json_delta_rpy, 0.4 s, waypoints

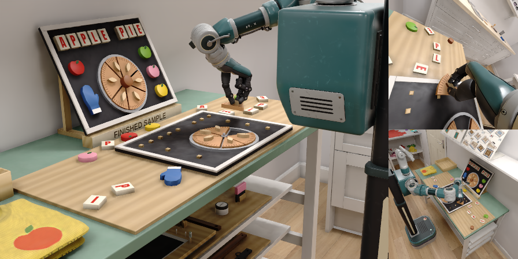R 468 -334 88, -1 -2 -100, -44 -90 3, 7, tips 15 36 124, 23 59 125, 6 58 125, -10 43 56, -22 42 51. Base. Camera -315 965 480, 56 -77 -30, -81 -58 -2

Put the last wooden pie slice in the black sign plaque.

{"arm": {"position": {"x": -30.6, "y": 48.6, "z": -0.2}, "rotation": {"roll": 0.4, "pitch": 0.4, "yaw": -29.9}, "grip": 0.00, "thumb": {"thumb_x": 1.0, "thumb_y": 15.7, "thumb_z": -5.6}, "index": {"index_x": -1.3, "index_y": -7.5, "index_z": -2.5}, "middle": {"middle_x": -0.6, "middle_y": -7.5, "middle_z": -3.6}, "ring": {"ring_x": -0.5, "ring_y": -0.4, "ring_z": 0.1}, "little": {"little_x": 0.6, "little_y": -0.8, "little_z": 0.7}}, "base": {"forward": 0.0, "left": 0.1, "turn_left": 0.0}}
